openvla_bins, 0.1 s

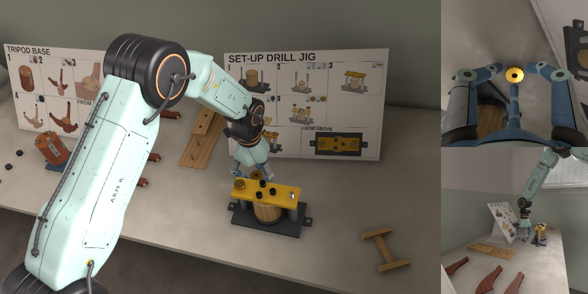R 99 76 1089, 18 64 75, 96 -28 1, 48, tips 0 -32 147, 27 16 146, -28 16 147. Base. Camera 904, -17 -64 -75

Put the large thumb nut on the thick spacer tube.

128 128 128 128 128 128 86 128 128 128 128 128 128 128 128 128 128 128 128
